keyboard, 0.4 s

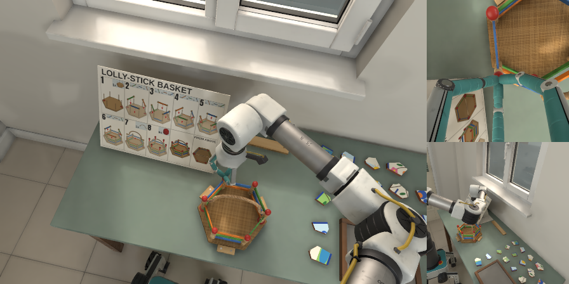R 89 844 341, 0 100 1, -72 1 -69, 0, tips 0 -4 200, 6 4 200, -5 4 200. Base. Camera 972, 5 88 47, 100 -6 0

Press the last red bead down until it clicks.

> r21 w2 thumb 0 -14 1 index 13 7 2 middle -14 8 2
